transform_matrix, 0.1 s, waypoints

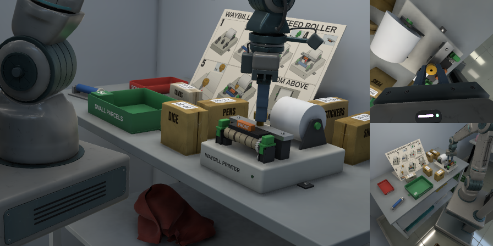R 362 -288 122, 0 0 -100, -88 -47 0, 26. Base. Camera -580 -784 399, 78 56 -28, 59 -80 5
matrix: 0.473 -0.881 -0.001 0.362 -0.881 -0.473 -0.002 -0.288 0.001 0.001 -1.000 0.122; gripper: 0.026
base: 0.000 0.000 0.000

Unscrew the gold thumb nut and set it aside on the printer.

matrix: 0.459 -0.889 -0.004 0.362 -0.889 -0.459 0.005 -0.287 -0.007 0.001 -1.000 0.122; gripper: 0.036
base: 0.001 0.000 -0.001
